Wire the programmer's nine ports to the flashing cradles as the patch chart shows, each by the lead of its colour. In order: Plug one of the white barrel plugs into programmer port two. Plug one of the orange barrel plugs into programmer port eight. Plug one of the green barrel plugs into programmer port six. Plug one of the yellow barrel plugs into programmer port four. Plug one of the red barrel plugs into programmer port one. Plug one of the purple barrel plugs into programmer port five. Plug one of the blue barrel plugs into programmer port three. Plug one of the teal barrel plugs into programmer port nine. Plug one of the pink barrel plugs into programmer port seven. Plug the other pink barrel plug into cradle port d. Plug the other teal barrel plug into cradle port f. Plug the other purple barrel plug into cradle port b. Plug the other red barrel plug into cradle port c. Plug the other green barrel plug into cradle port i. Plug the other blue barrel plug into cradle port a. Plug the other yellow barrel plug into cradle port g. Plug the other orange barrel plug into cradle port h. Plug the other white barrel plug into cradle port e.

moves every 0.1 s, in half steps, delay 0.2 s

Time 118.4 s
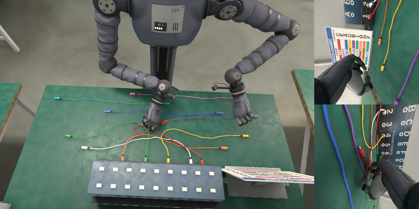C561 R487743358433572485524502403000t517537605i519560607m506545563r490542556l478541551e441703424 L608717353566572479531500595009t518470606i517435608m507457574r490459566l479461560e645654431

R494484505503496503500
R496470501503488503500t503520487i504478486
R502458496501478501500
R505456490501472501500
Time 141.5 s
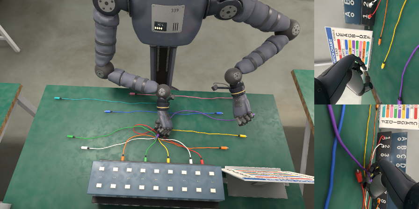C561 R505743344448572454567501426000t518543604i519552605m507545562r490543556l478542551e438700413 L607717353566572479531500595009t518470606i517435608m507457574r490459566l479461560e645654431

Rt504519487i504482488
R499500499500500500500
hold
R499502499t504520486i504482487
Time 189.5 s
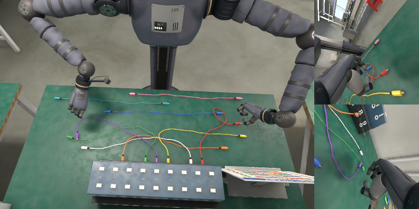C561 R411721367450587496509500400010t517529606i518564608m506543574r490540566l479539560e375638439 L605724359459591494516500401010t518471606i518435608m506457574r490459565l478461559e641630395

R578516526499510525500
R575520526499508523500
R560518521499506517500e567578496
R540516514500504511500e546546493
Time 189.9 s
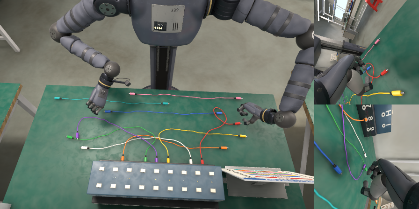C561 R427724374435576499502500400010t517529606i518564608m506543574r490540566l479539560e389671444 L605724359459591494516500401010t518471606i518435608m506457574r490459565l478461559e641630395

R520510507
hold
L500498500
hold
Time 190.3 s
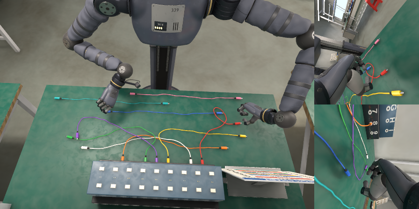C561 R434726376430571500499499400010t517529606i518564608m506543574r490540566l479539560e400682443 L605724359459591494516500401010t518471606i518435608m506457574r490459565l478461559e641630394

R500504500
R508516500
R516532499
R518544499
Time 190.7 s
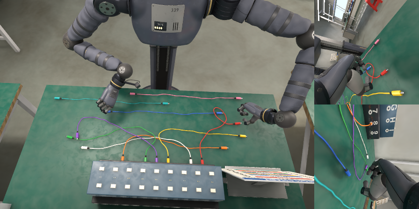C561 R434727376430572500499500400010t517529606i518564608m506543574r490540566l479539560e400682443 L605724359459591494516500401010t518471606i518435608m506457574r490459565l478461559e641630395

R517550501
R511544500
R506536500
R503532500
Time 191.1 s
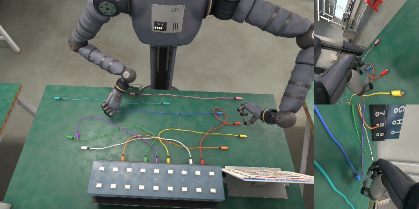C561 R438736376430571501499500400010t517529606i518564608m506543574r490540566l479539560e405686444 L605724359459591494516500401010t518471606i518435608m506457574r490459565l478461559e641630395

R500530500
R500524500
R500516500
R500508500
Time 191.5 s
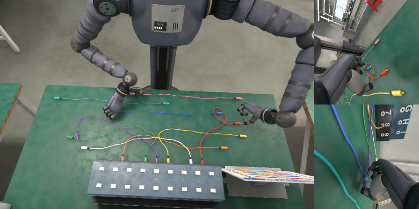C561 R438743376430572500499500400010t517529606i518564608m506543574r490540566l479539560e407688444 L605724359459591494516500401010t518471606i518435608m506457574r490459565l478461559e641630395

Rt501500500
hold
hold
R500508503t501505500i501495500
R500510503
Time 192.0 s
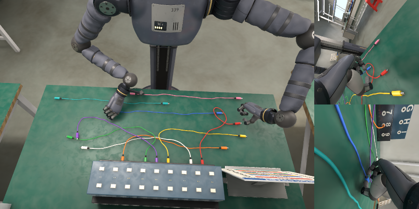C561 R438744376430572500499499400009t517529606i518564608m506543574r490540566l479539560e408688445 L605724359459591494516500401010t518471606i518435608m506457574r490459565l478461559e641630395

R500512503
R500514503i501495500
hold
R500516506t501499500i501495500
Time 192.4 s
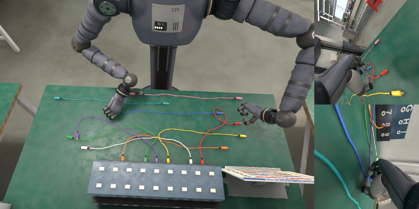C561 R438744376430572500499498400004t517533606i518562608m506543574r490540566l479539560e408688445 L605724359459591494516500401010t518471606i518435608m506457574r490459565l478461559e641630395

Rt501496500
R501516507
hold
Rt501503500i501497499
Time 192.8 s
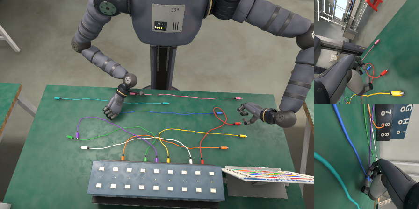C561 R438744375430572499499498400005t517532605i518561607m506543574r490540566l479539560e408689445 L605724359459591494516500401010t518471606i518435608m506457574r490459565l478461559e641630395

Rt501512496i502489495m500500498r500500498l500500498
Rt503519491i504482490m500500497r500500497l501500497
Rt503519489i504481488m500500497
Rt503519489m500500497r500500497l501501497
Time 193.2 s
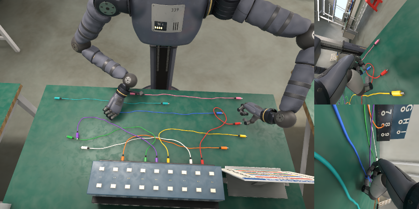C561 R438744375430572499499498400001t517535605i518560606m506543573r490540565l478539559e408689445 L605724359459591494516500401010t518471606i518435608m506457574r490459565l478461559e641630394

Ri504480488m500500497r500500497
Rm500500497l500500498
Rm500500497r500500497l500500498
R499504501500500500500
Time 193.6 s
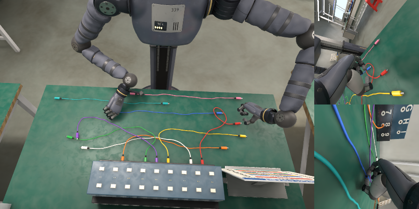C561 R438744375430572499499498400001t517536605i518560607m506543569r490540561l479540555e408689445 L605724359459591493516500401010t518471606i518435608m506457574r490459565l478461559e641630395

R501506504503500500500m500500497r500501497l500501498
R500506506
R501502507m500500497r500501498l500501498
R503490506503500500500
R504474502
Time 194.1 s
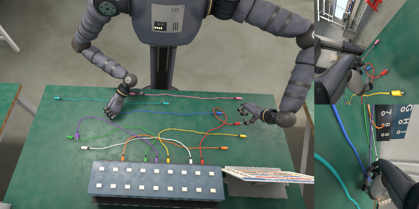C561 R438744375430572500499498400001t517536605i519560607m506544565r490541558l478541553e408689445 L605724359459591494516500401010t518471606i518435608m506457574r490459565l478461559e641630395

R512454489501496501500t502517488i503482488m500501499r500501499l500501499
R528440480501488501500t502513491i503485491m500501499r500501498
R544438471501478501500t501509494i501489494m500501498l500501498
R558448463501468501500t501508495i502491495m500501499r499501499l500500499
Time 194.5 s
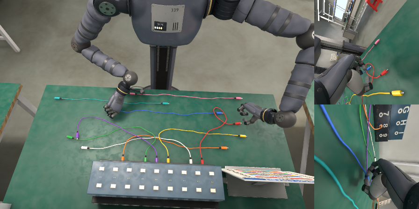C561 R440738375430572500500500400001t518536606i519559608m506544563r490541557l478542551e407689444 L605723359459591494516500401010t518471606i518435608m506457574r490459565l478461559e641630395

R568460459503464500500e512510457
R570470458503464500500
R567480458501464501500
R565486459501462501500t501511494i502490494m500500501l501500501
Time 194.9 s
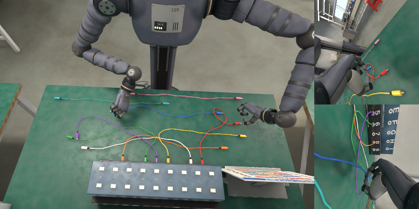C561 R452727367431571486521501402002t518535606i518559607m506545562r490543555l478542550e409690437 L605724359459591494516500401010t518471606i518435608m506457574r490459565l478461559e641630395

R565490459503462500500t501513493i502487493
R564492460503464500500t501515491i503486491
R563494462503464500500t501517489i503484489
R561496463503462500500t502519488i504482488e505494455
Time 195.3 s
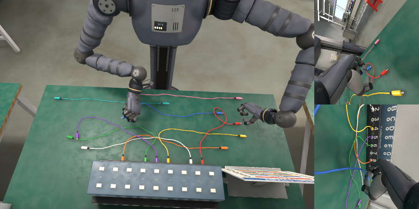C561 R466723358436571469546503411002t518535606i519559607m506545562r489543555l478542551e413692429 L605724359459591494516500401010t518471606i518435608m506457574r490459565l478461559e641630395

R561496463501462499500t502520487i504481487e503492453
R560498462501462499500t502522486i504479486e506492454
R560500462503462500500
R561500460503464500500
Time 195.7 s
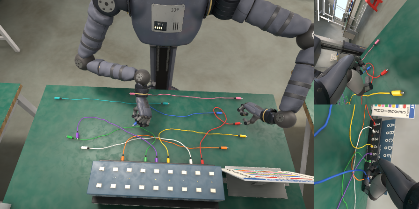C561 R480722349446571454569505427002t518535606i519559607m506545563r489543556l478542551e416692419 L605724359459591494516500401010t518471606i518435608m506457574r490459565l478461559e641630395

R563500462503464500500
R565502462503462500500
R565504459503462500500
R568506456501462499500
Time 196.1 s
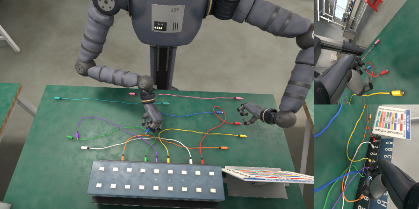C561 R494722340460571443586507449001t516536606i519559609m506545563r489543556l478542551e419691409 L605724359459591494516500401010t518471606i518435608m506457574r490459565l478461559e641630395

R570506455501464499500
R574508454503464500500
R574510454503466500500
R571510456503472500500
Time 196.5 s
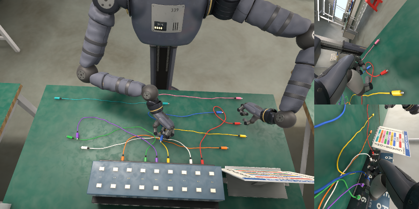C561 R510724331476572435596508474001t515536606i519559609m506545563r489543556l478542551e424687397 L605724359459591494516500401010t518471606i518435608m506457574r490459565l478461559e641630395

R560510464501482499500e542480454
R544508474t506521486i505478483
R526506484500498500500
Rt506519488i504480485 L499500501
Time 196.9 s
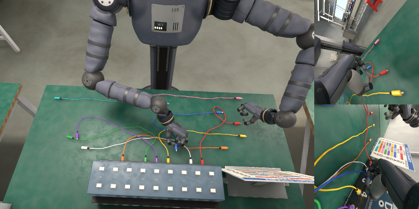C561 R526726322489573432599509494001t515536606i519559609m506545563r489543556l478542551e434683385 L605724359459591494516500401010t518471606i518435608m506457574r490459565l478461559e641630395

Rt504516491i503484489m500500499r500501499l500500499
Rt503512494i503488492
Rt502510494i502489493
hold
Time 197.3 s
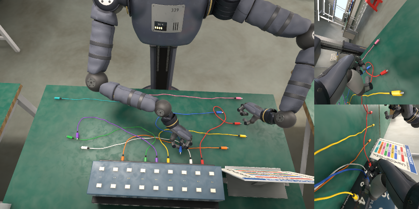C561 R529727320490573432599509495001t518535606i519558608m506545563r489543555l478542550e437682383 L605724359459591494516500401010t518471606i518435608m506457574r490459565l478461559e641630395

Rt502509496l500500501
hold
hold
R499506496
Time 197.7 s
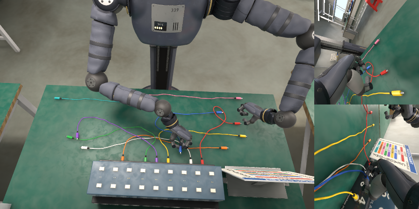C561 R529727320490573432599509495001t518535606i521558608m506545562r490544555l478542550e437682383 L605724359459591494516500401010t518471606i518435608m506457574r490459565l478461559e641630395

R500518492501500499500
R499534482504500499500
R498542472506502497500
R497532473
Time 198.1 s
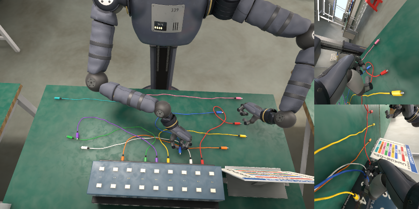C561 R529728319490573433599509495002t518535606i520558608m506545562r490544555l477542550e438682383 L605724359459591494516500401010t518471606i518435608m506457574r490459565l478461559e641630395

R499516482t502513493i501488492m500500501r500500501
R500506489t501512494i500488493
R499502490t501510495i498490494
R499500490i496490493
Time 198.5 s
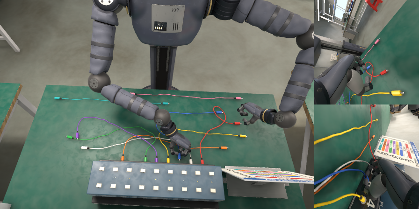C561 R529735314490575435600508494001t519535606i523558608m506545562r490544555l477542551e440682382 L605724359459591494516500401010t518471606i518435608m506457574r490459565l478461559e641630395

R499500487i502490494
R499500487
R499498490
R498498491
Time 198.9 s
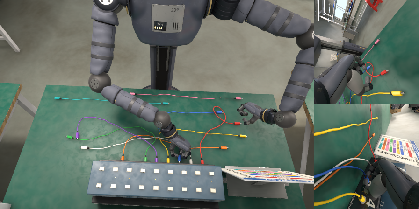C561 R529735311490575435600508494002t519535607i518558608m506545563r490544556l477542551e441681380 L605724359459591494516500401010t518471606i518435608m506457574r490459565l478461559e641630395

R498500491501500501500
R499500493
R498498491t501512493i501489493
R496498490t501514492i501487492
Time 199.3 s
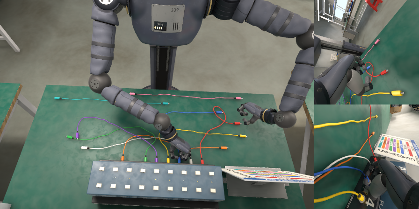C561 R529735309490575435600508495002t519535607i520558608m506545563r490544556l477542551e442680379 L605724359459591494516500401010t518471606i518435608m506457574r490459565l478461559e641630395

R496498490t502516490i502485490
Rt502518489i502483488
Rt502520488i501481487
Rt502522486i504480486
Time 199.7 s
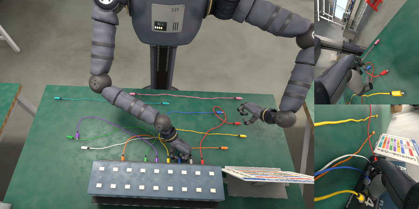C561 R529735309490575435599509495001t519535606i521558608m506545563r490543556l477542551e442680378 L605724359459591493516500401010t518471606i518435608m506457574r490459565l478461559e641630395

Rt502522485
R493500493
R492500491
R489500488
